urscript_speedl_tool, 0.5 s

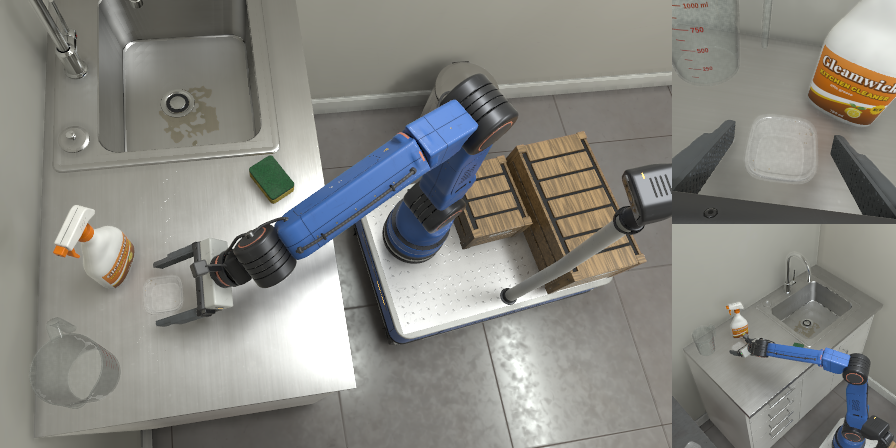R -250 1084 240, -77 63 -12, -15 -1 99, 108. Camera 2037, 9 93 35, 100 -9 0

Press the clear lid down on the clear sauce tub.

speedl(in_tool([0.008, 0.000, -0.067, 0.00, 0.00, 0.00]), a=5)
rq_move(39)
